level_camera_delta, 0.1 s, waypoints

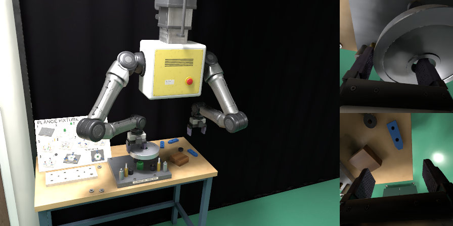R 229 782 1676, 0 100 0, 92 0 40, 94. L -141 794 1421, -1 100 -1, 91 2 42, 81. Base. Camera 945, 2 37 93, 100 -7 0

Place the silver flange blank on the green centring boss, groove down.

R501500500500500500500 L480537488502502498490 B500500500
